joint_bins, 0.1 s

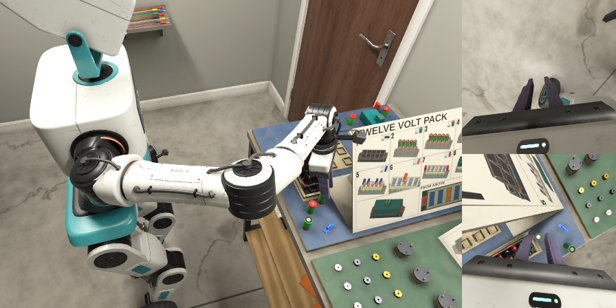R joints 106 35 -113 79 90 -77 83, 601 -274 941, 21 -17 -96, -64 -76 0, 32. L joints 0 36 -76 57 -159 23 -87, 110 330 369, 0 1 -100, 57 -82 -1, 30. Torso joints 348. Base. Camera 181 -690 1672, 20 64 -74, 95 -30 0

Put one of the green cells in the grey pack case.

125 127 128 127 126 130 129 64 128 128 128 128 128 128 128 59 128 128 128 128
